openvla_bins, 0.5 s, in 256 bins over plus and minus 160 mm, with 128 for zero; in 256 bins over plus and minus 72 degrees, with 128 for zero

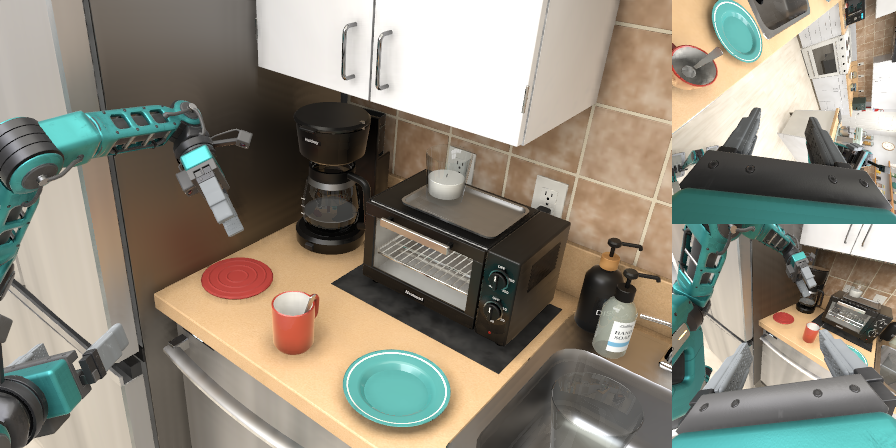R -304 147 770, 10 -26 96, 95 -26 -17, 94. L -178 -5 1084, 46 83 -31, -7 -31 -95, 63. Camera 838, 3 -87 -50

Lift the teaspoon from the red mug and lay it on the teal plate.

128 128 128 128 128 128 255 156 141 147 110 62 148 133
